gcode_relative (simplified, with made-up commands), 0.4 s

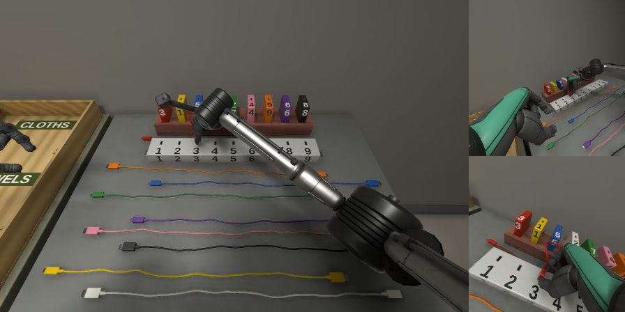R 587 105 63, 2 27 -96, 100 -3 1, 5, tips 16 34 124, 16 61 126, 7 45 62, -10 43 56, -22 42 51. L 369 365 231, 11 -56 -82, -95 19 -25, 13, tips 15 -27 125, 15 -66 126, 6 -44 75, -10 -40 66, -21 -39 60. Base. Head 0 44. Camera 124 0 520, 65 0 -76, 0 -100 0

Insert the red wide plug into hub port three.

T1 G91 G1 X0.4 Y-0.1 Z-2.6 A-0.2 B-0.2 C-0.1 S0.0
T1 M100 (thumb) -0.4 0.0 -0.5
T1 M100 (index) -0.6 1.0 0.0
T2 G91 G1 X0.0 Y0.0 Z0.0 A0.0 B0.0 C0.0 S12.6
